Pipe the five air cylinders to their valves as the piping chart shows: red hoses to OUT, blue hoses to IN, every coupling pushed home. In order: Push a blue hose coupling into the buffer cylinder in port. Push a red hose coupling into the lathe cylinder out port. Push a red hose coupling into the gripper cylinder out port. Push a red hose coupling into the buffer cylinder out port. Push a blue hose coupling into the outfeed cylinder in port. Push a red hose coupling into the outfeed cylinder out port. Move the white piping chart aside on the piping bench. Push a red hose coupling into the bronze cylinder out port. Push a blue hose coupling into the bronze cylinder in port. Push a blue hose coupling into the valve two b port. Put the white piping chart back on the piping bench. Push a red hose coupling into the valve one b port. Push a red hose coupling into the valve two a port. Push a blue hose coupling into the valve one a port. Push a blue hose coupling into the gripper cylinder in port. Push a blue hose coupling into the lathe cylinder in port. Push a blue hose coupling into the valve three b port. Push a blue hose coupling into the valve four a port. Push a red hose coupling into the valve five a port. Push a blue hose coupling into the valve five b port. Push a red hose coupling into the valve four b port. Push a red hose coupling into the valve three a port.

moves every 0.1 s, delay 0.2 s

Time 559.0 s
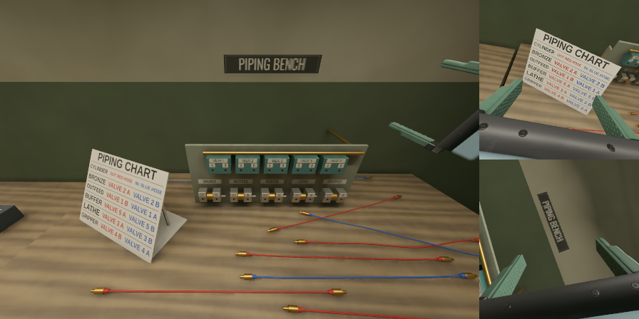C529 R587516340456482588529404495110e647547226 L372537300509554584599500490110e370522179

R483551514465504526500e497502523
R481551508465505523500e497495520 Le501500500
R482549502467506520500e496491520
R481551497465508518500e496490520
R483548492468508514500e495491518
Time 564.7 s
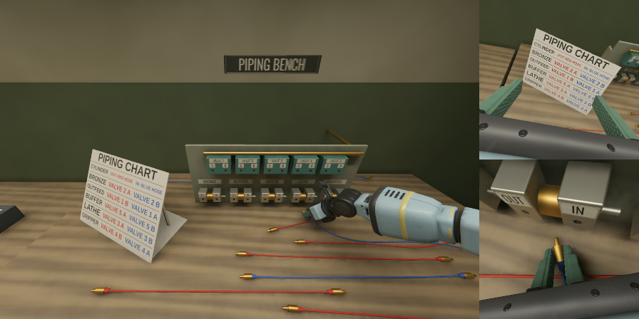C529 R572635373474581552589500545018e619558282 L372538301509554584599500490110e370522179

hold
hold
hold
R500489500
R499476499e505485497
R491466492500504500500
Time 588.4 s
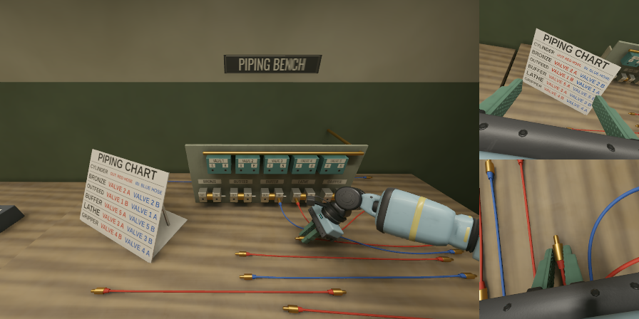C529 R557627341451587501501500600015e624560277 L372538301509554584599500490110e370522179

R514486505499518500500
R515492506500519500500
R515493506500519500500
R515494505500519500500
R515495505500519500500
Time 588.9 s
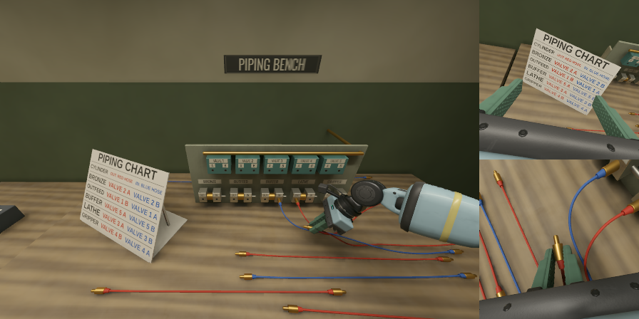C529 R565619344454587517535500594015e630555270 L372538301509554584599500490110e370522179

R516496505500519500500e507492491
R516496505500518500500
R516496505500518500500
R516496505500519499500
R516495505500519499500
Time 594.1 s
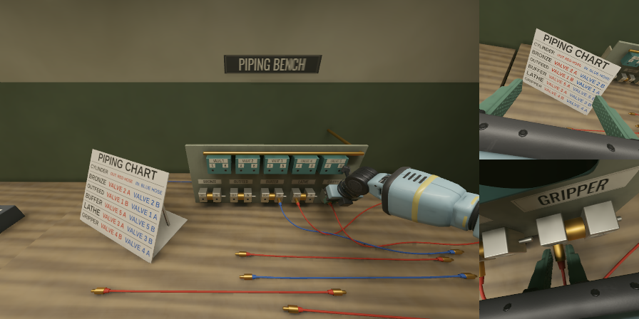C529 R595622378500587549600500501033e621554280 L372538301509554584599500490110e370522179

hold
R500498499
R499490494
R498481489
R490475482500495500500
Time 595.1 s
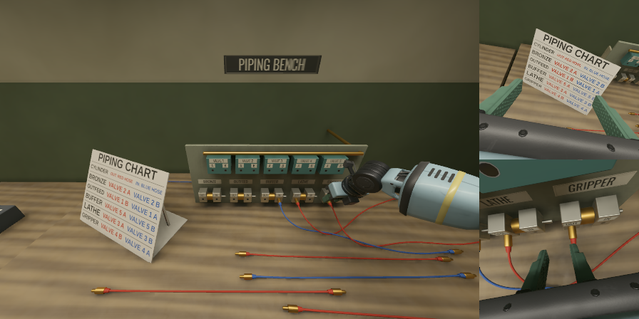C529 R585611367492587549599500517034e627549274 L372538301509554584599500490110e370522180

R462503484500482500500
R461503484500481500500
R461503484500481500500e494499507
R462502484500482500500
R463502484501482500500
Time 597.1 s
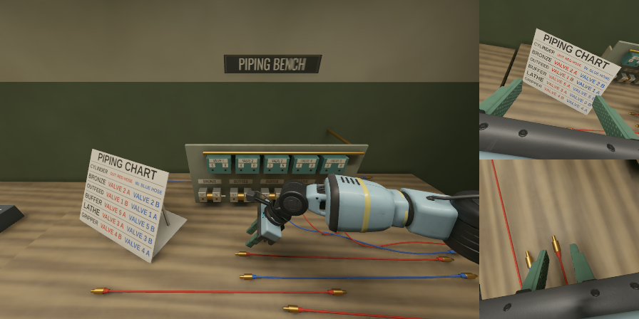C529 R505620330450587504505498600034e599558295 L372537300508554584599500490110e370522179

R500513500
R500504500
hold
hold
R501508501499500500496
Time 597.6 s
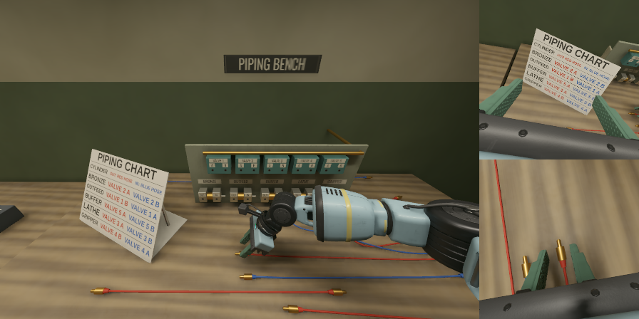C529 R502627329450587502501498600034e597561295 L372537300509554584599500490110e370522179

R502515501
R502517500499500501500e498507499
R501514500
R500509500
R500506500
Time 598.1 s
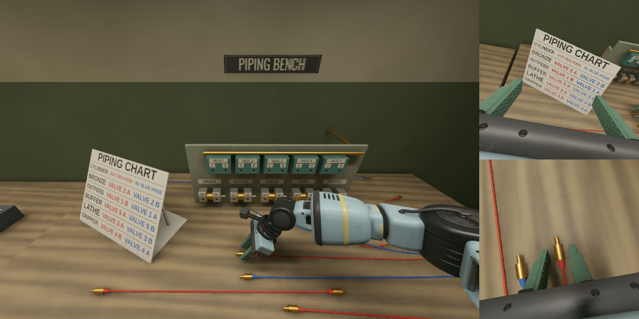C529 R503634330449586501501500600030e597565295 L372537301509554584599500490110e370522179

hold
hold
R500500500500500500470
hold
hold
hold
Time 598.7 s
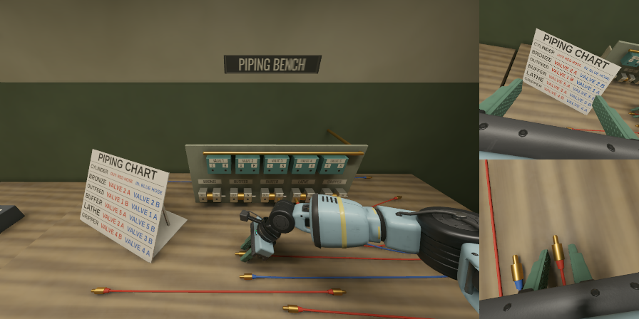C529 R503635330449586501501500600021e597565295 L372538301509554584599500490110e370522179

hold
hold
R500489500
R500478500500501500500
R502471504500507500500
R506472507500513500500
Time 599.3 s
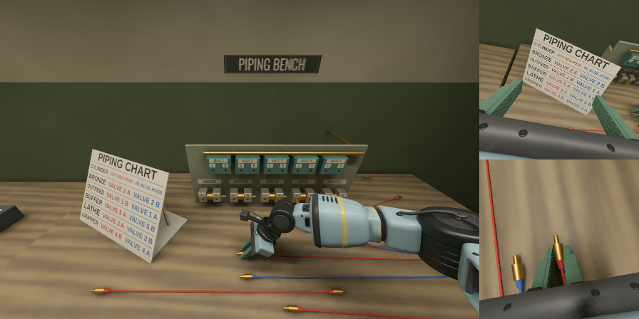C529 R503632330449586501501500600015e598563295 L372538301509554584599500490110e370522179

R508479509500516500500
R508487510500518500500e506485499
R509491510500519500500
R509492510500518500500
R509493510499518499500
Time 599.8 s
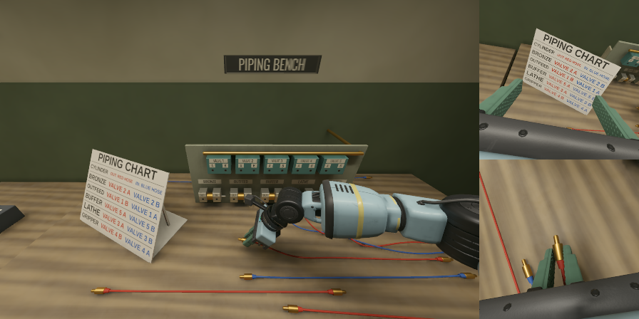C529 R507621334452586515528499596015e602555294 L372537301509554583599500490110e370522179

R509494509499519499500
R510495509500519500500
R510496509500518500500
R510496510500518500500
R510496510500519500500
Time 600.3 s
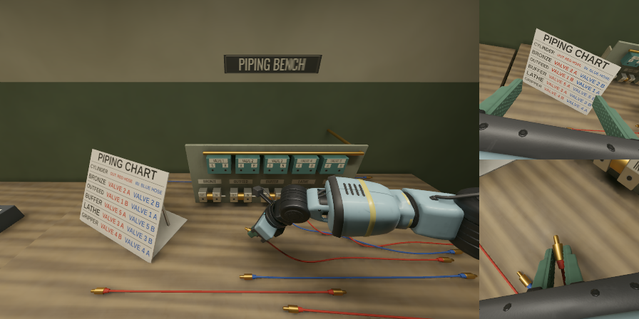C529 R512617339460586530559500580015e604553293 L372537300509554584599500490110e370522179

R510496509500519500500e498496501
R509496509500518500500
R510495509500518499500
R511497510500519499500
R510497511501519500500
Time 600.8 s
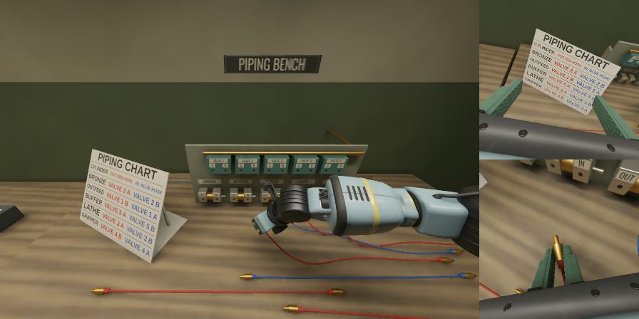C529 R517615344472586542583500555015e603552294 L372537301509554584599500490110e370522179

R510498511500518500500
R510498512500518500500
R511499514500519500500e492498504
R511502518500519500500e488499506
R510506523500517499500e485503506
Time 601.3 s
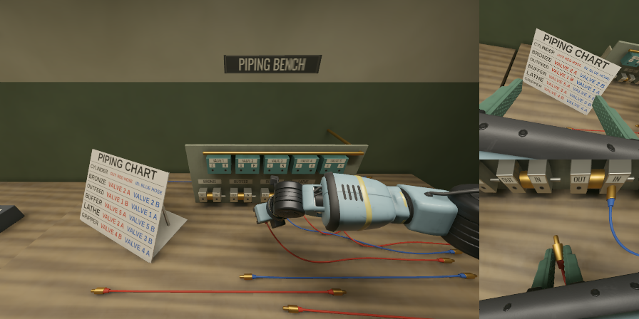C529 R523614350489586549597500522015e599552295 L372537301509554584599500490110e370522179

R507513530500512499500e482508507
R503518535500506500500e481511507
R502520530500502500500e484512505
R501513523
R500506512
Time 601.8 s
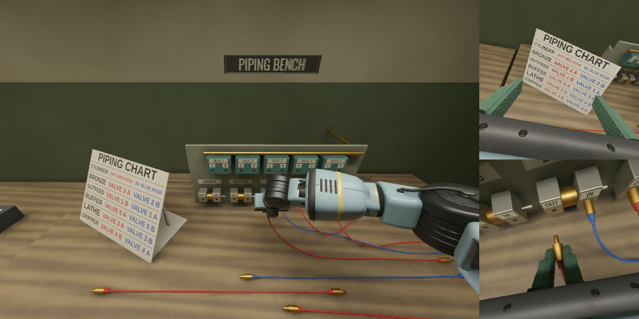C529 R527620366501587550600499499015e590556299 L372538300509554583599500490110e370522179

hold
hold
hold
hold
R501500502
R502499504
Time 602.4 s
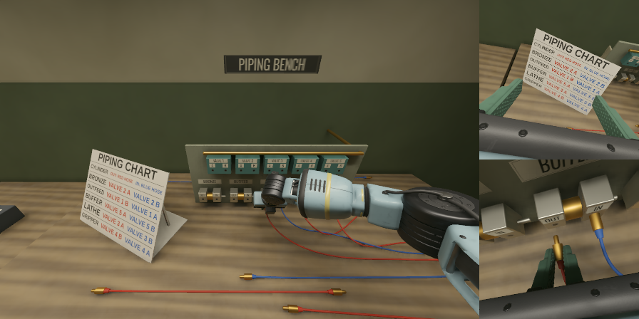C529 R527622370501586551600499500015e588557299 L372538301509554584599500490110e370522179

R502498505
R502498505
R501499505
R500500505
R499500505
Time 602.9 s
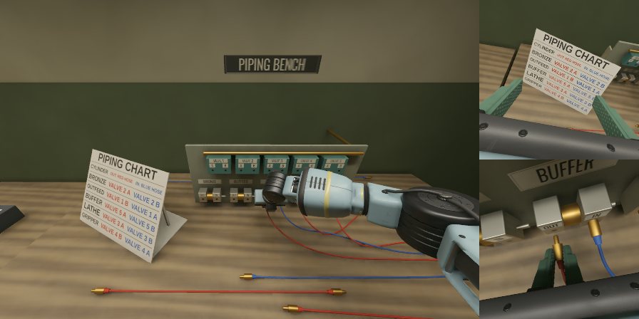C529 R528622373501586551600499500015e588557299 L372538301509554584599500490110e370522179

R499500505
R500500505
R500500505
R500500506
R500500507
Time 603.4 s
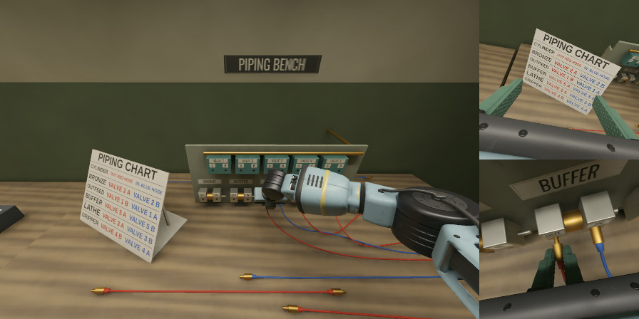C529 R528622375501586550600499500015e586558300 L372538301509554584599500490110e370522179

R500500508
R500500508
R500500509
R501500511
R501500512
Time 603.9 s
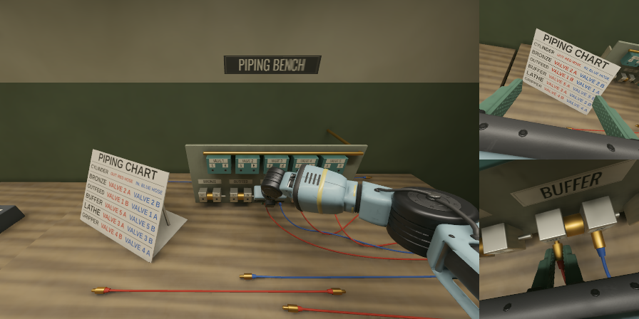C529 R527622378501587549600499500015e584558301 L372537301509554584599500490110e370522180

R501500512
R500500507
R500500506
hold
hold
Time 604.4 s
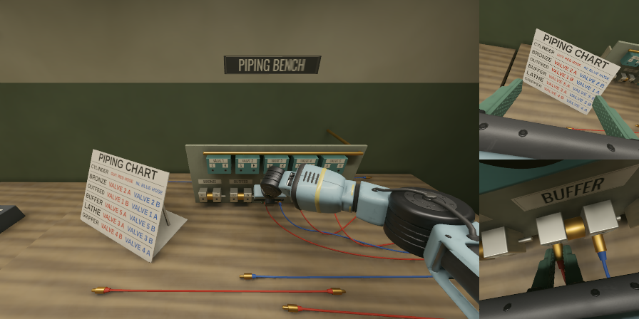C529 R527622379501587550600499500015e583559301 L372537301509554584599500490110e370522180

hold
R500500503
R500500500501500501519
R500500499
hold
hold
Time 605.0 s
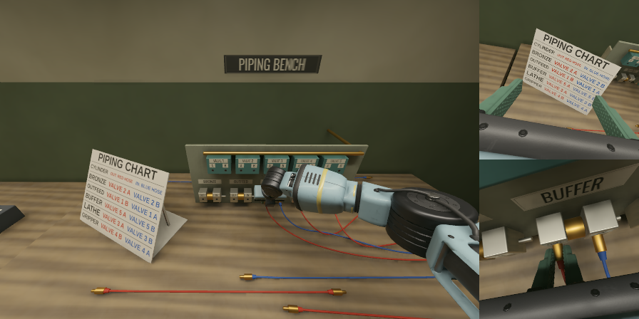C529 R528622378500587550600500500029e584558300 L372538301509554584599500490110e370522179

hold
hold
R500498499
R500489494e505490500
R499480488501499500500
R497476478501494500500
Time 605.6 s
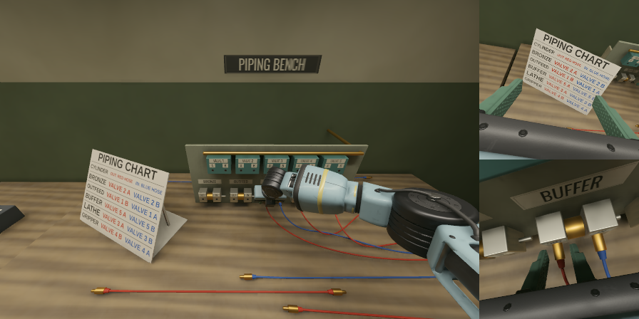C529 R528621377500586550600500500034e585557300 L372538301509554584599500490110e370522179

R494477470500488500500
R492485470500484500500
R490495472500482500500
R490500475500481500500e515496494
R490501476500481500500
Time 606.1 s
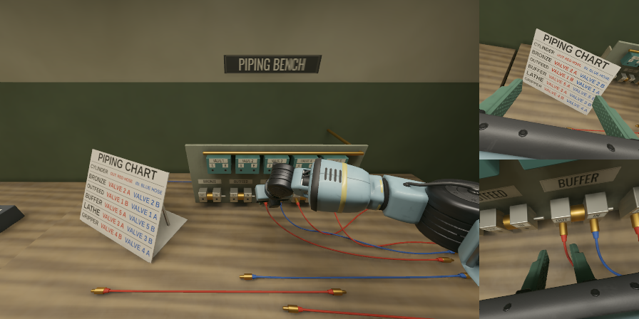C529 R525611364491586550598500519034e596552297 L372537301509554584599500490110e370522179

R490502475500481500500
R490503475499481500500
R490503475500481500500
R490502475500481500500
R491503475500481500500
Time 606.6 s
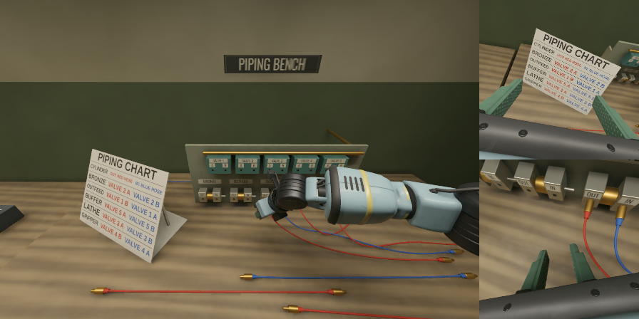C529 R519612350474586544585499552034e603551293 L372537300509554584599500490110e370522179

R491503475500481500500
R491503474500481500500e506497496
R491502474500481500500
R491502475500481500500
R491504474499481500500
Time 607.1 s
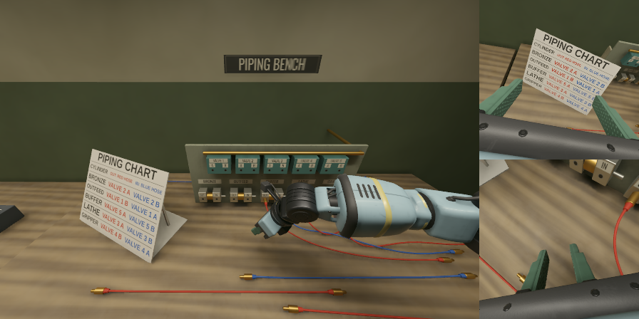C529 R514613336460586532561498579034e607551291 L372537301509554584599500490110e370522179

R491502474500481500500
R492503475500481500500
R492505474500481500500
R492507474500482500500
R493514477499483500500e496505502
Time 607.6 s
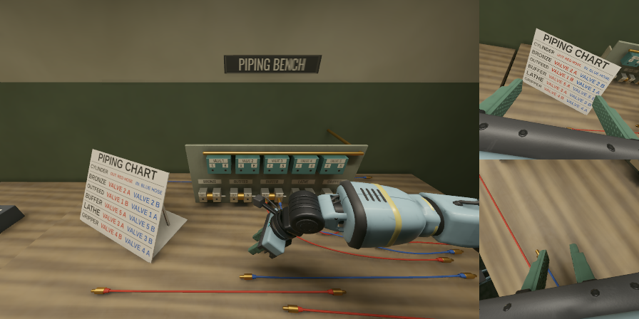C529 R510615322452586516529498596034e608553290 L372538301509554584599500490110e370522179

R494521481499486500500
R496524489500492500500
R499523496
R500514500
hold
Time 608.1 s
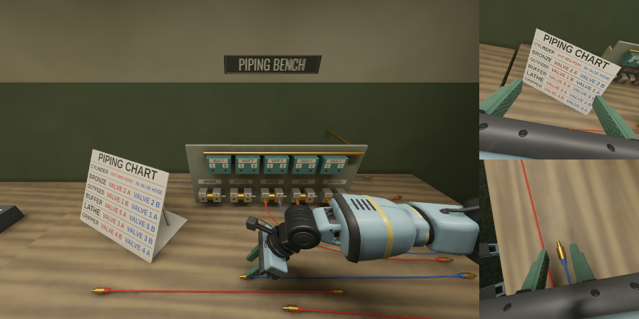C529 R507625312450586504505499600034e607558291 L372538301509554584599500490110e370522179

hold
hold
R501508500499497500496
R502516501499494499500
R501518500499495499500
